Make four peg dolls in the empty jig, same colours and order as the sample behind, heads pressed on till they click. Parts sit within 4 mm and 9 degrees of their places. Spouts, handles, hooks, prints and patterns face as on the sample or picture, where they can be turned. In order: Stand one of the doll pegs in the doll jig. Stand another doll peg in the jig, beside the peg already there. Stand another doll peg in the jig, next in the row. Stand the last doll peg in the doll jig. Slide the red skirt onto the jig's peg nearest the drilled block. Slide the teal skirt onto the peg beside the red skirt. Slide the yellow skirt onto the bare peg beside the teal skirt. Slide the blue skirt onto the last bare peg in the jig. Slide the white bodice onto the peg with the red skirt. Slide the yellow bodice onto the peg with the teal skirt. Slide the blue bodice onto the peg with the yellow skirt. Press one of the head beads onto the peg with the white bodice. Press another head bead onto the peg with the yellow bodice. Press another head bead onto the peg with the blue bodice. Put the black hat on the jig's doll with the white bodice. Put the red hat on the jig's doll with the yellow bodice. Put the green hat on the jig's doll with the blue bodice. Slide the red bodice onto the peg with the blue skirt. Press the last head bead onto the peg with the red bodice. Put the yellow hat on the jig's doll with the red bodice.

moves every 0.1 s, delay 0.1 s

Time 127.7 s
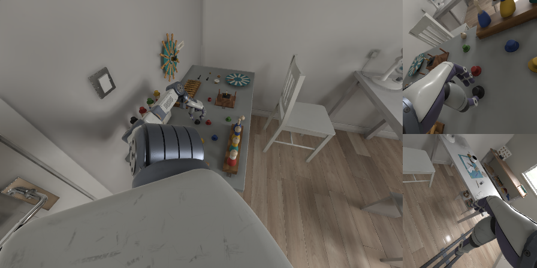C548 R630550296500600500594500533096t515488623i521606624m504606625r487607622l472604602e600524207 L495656422500600500403500475031t515477624i524431625m506430625r490460566l479461560e446605341 E571548

L500513500t500497500i500504500m500504500
L500508500t500497500i500504500m500504500
L500504500t500497500i500504500
Lt500497500i500504500m500504500
Lt500496500i500504500m500504500
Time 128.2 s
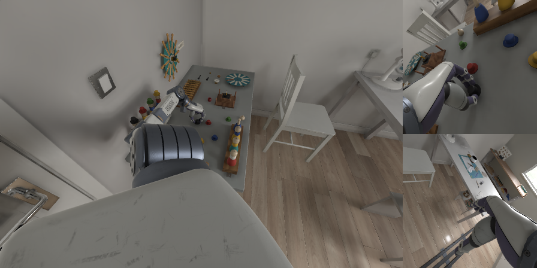C548 R630550296500600500594500533096t515488623i521606624m504606625r487607622l472604602e600524207 L495661422500600500403500475021t515472624i524437625m506436625r490460566l479461560e448607341 E571548

Li500504500
Lt500501500i500499500m500504500
Lt500499500i500501500m500499500
Lt500493498i499503499m500501499r500500499l500500499
Lt501487496i499506498m500503498r500500497l500500497
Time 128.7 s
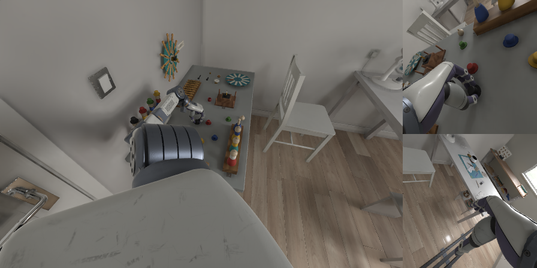C548 R630550296500600500594500533096t515488623i521606624m504606625r487607622l472604602e600524207 L495661422500600500403500475017t515471624i524439625m506439625r490460566l479461560e448607341 E571548

L500496500t501490497
L501492498t501491498m500504499r500500497l501500497
L504486492r500500497l501499498
L508483484m500505498l501499498
L514480475t501490498r500500497l500500498
